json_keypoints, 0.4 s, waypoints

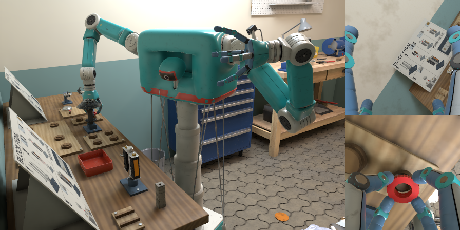R 184 -505 904, 0 -1 -100, -76 65 0, 36, tips 0 -24 124, 25 0 123, 0 26 123, -24 0 123. L 371 367 1286, 63 -78 -7, -78 -62 -5, 126, tips 0 73 123, 73 0 123, 0 -73 123, -73 0 123. Base. Camera 1057 740 1397, -74 -58 -34, -61 79 -2
{"right": {"points": [183.8, -503.8, 1024.0, 205.1, -522.9, 904.1, 162.3, -486.5, 903.9], "thumb": [0.0, -24.0, 123.6], "index": [25.4, 0.0, 123.1], "middle": [0.0, 25.6, 123.1], "ring": [-24.4, 0.0, 123.4]}, "left": {"points": [296.1, 460.1, 1294.2, 314.4, 321.3, 1282.5, 428.2, 412.6, 1289.1], "thumb": [0.0, 72.7, 123.1], "index": [72.8, 0.0, 123.1], "middle": [0.0, -72.8, 123.1], "ring": [-72.8, 0.0, 123.1]}, "base": [0.0, 0.0, 0.000]}

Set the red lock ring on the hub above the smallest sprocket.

{"right": {"points": [205.9, -477.9, 1119.7, 226.5, -484.2, 999.9, 186.5, -473.8, 999.6], "thumb": [0.0, -20.6, 122.2], "index": [21.6, 0.0, 121.8], "middle": [0.0, 21.8, 121.9], "ring": [-18.9, 0.0, 121.3]}, "left": {"points": [295.6, 460.7, 1294.2, 313.9, 321.9, 1282.5, 427.7, 413.2, 1289.1]}, "base": [0.0, -0.1, 0.000]}
